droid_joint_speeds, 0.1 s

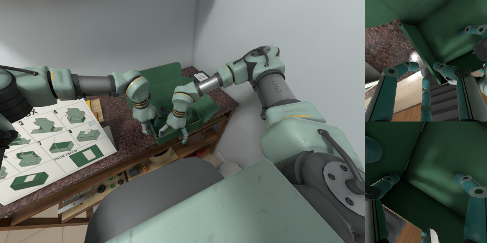R joints 94 38 -118 115 -110 60 -34, 430 -126 846, 0 25 -97, 5 -97 -25, 121, tips 0 -68 146, 59 36 147, -59 34 146. L joints 101 6 -111 92 -104 83 -28, 471 -30 917, 0 -1 -100, 6 -100 1, 35, tips 0 25 147, 22 -13 147, -22 -13 147. Torso joints 363. Base. Head -24 51. Camera 93 -31 1391, 57 -26 -78, -41 -91 0

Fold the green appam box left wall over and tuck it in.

[0.00, 0.00, 0.00, 0.00, 0.00, 0.00, 0.01, 0.10, 0.000, 0.000, 0.000, 0.001, -0.007, 0.010, 0.000, 0.000, 0.000, -0.21, 0.07, -0.04, 0.06, -0.18, -0.25, 0.17, 0.75, 0.000, 0.000, 0.000, 0.000, 0.000, 0.000, 0.000, 0.000, 0.000, 0.000, 0.000, 0.000, 0.00, 0.00, 0.00]
